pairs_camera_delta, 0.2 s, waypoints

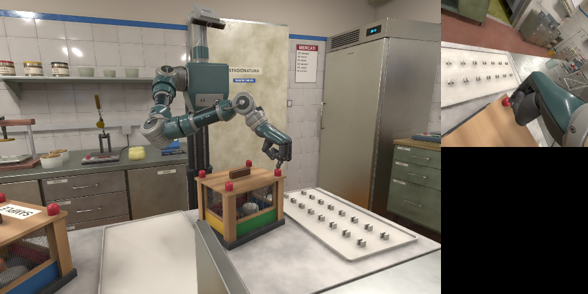R 185 58 728, 5 98 19, 90 4 -44, 0, tips 21 44 80, 18 44 123, 6 43 74, -10 40 66, -22 39 60. Base. Camera 406, -2 -98 -19

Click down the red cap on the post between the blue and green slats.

position x=-2 y=+8 z=+3 rotation rx=+0.5 ry=-0.2 rz=+1.6 thumb thumb_x=+0 thumb_y=+1 thumb_z=+0 index index_x=-2 index_y=+10 index_z=+3 middle middle_x=+0 middle_y=+0 middle_z=+0 ring ring_x=+0 ring_y=+0 ring_z=+1 little little_x=+0 little_y=+0 little_z=+0 | base forward=+0 left=+0 turn_left=+0.0
